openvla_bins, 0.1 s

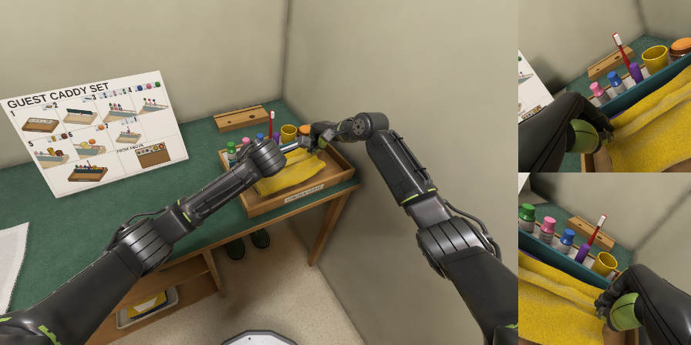R 171 -75 752, -19 58 79, -40 -78 48, 0, tips 14 40 124, 22 49 125, 4 50 124, -13 51 121, -27 53 109. L 1 -14 698, 7 52 85, 41 76 -50, 0, tips 15 -43 125, 21 -53 126, 4 -50 125, -12 -51 121, -28 -53 109. Base. Head 0 48. Camera 600, 0 -67 -75

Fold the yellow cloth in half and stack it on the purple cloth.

128 129 129 127 128 128 23 128 121 128 128 132 128 128 132 128 128 134 128 127 133 128 128 129 129 126 128 128 14 128 134 128 128 123 129 128 124 128 128 123 128 128 124 128 128 128 128 128 128
